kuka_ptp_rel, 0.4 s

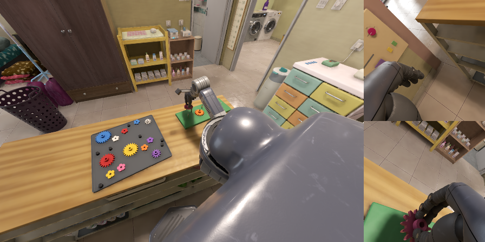R joints 83 47 -52 90 31 -81 14, 444 -553 906, 0 0 -100, 81 -58 0, 12, tips 16 34 124, 24 61 125, 6 61 125, -10 43 56, -22 42 50. L joints 106 4 -61 127 12 -92 -10, 331 410 875, 0 0 -100, -87 -50 0, 96, tips 15 12 123, 21 -106 124, 4 -106 125, -13 -107 122, -28 -104 102. Torso joints 559. Base. Head -50 48. Camera 83 -61 1418, 43 -51 -74, -76 -65 0

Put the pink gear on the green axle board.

R: PTP_REL {A1 0.79, A2 -0.65, A3 0.72, A4 -4.20, A5 -0.85, A6 3.47, A7 -2.32}
R: GRIP(0.0)
